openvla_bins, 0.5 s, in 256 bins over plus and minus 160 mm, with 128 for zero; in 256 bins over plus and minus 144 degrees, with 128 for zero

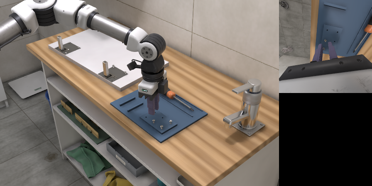R 46 50 1157, 4 82 57, 46 -52 72, 20. Camera 778, -4 -82 -57

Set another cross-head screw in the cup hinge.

129 145 138 128 121 123 45
